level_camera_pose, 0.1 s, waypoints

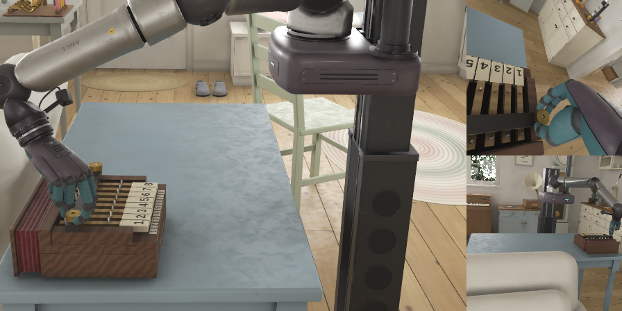R -261 529 1073, -1 100 1, 86 1 -51, 19, tips 15 30 124, 24 64 125, 6 65 125, -10 40 61, -21 40 55. Base. Camera 1431, 1 36 93, 100 -2 0
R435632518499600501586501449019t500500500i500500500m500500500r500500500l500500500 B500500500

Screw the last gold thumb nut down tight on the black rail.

R435632518499600501562501422004t502520493i498487496m500491496r500501497l500500499
